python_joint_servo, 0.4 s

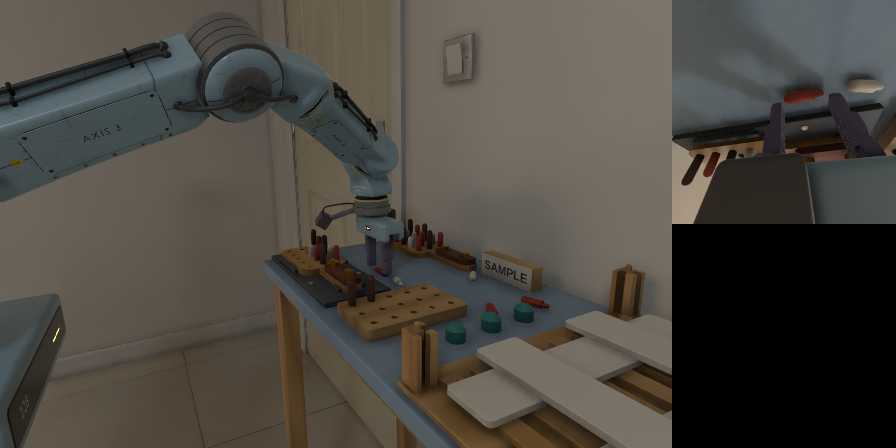R joints 7 67 40 65 -63 73 14, 704 129 24, 0 -1 -100, 2 -100 1, 45. Torso joints 498. Base. Camera 341 -554 278, 38 90 -23, 92 -40 -4
arm.servo_j([0.118, 1.161, 0.700, 1.143, -1.095, 1.273, 0.240])
arm.gripper.move(0.045)
torso.move(0.498)
base.move(0.000, 0.000, 0.000)

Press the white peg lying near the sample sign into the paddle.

arm.servo_j([0.117, 1.147, 0.700, 1.142, -1.088, 1.286, 0.230])
